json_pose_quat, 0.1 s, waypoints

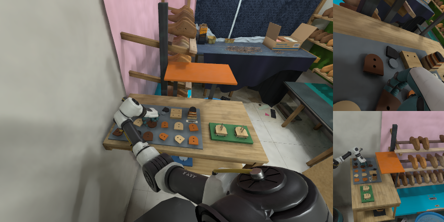R 564 -241 26, 0 0 -100, 18 -98 0, 51, tips 15 14 124, 24 79 125, 6 80 125, -10 40 60, -21 40 54. Base. Head -31 44. Camera 63 -46 624, 62 -38 -69, -52 -85 0
{"arm": {"position": [0.564, -0.241, 0.026], "rotation": [0.001, 0.996, 0.088, 0.000], "gripper": 0.051, "thumb": [0.015, 0.014, 0.124], "index": [0.024, 0.079, 0.125], "middle": [0.006, 0.080, 0.125], "ring": [-0.010, 0.040, 0.060], "little": [-0.021, 0.040, 0.054]}, "base": [0.000, 0.000, 0.000], "head": [-0.549, 0.760]}

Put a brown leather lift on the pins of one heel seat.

{"arm": {"position": [0.564, -0.241, 0.056], "rotation": [0.006, 0.996, 0.087, -0.001], "gripper": 0.036, "thumb": [0.016, 0.024, 0.123], "index": [0.023, 0.073, 0.125], "middle": [0.006, 0.074, 0.124], "ring": [-0.010, 0.041, 0.058], "little": [-0.021, 0.040, 0.053]}, "base": [0.000, 0.000, 0.001], "head": [-0.538, 0.761]}
